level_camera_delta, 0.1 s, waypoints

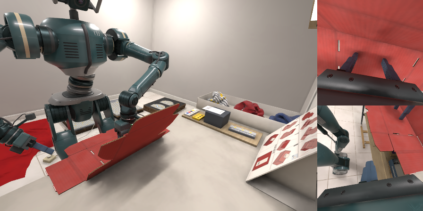R -415 426 494, 67 69 28, 68 -41 -61, 0. L -104 408 553, 0 100 0, -67 0 -74, 70. Base. Camera 1223, 3 37 93, 100 -7 0

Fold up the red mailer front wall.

R501501500501501500500 L500509500500500500501 B500500500
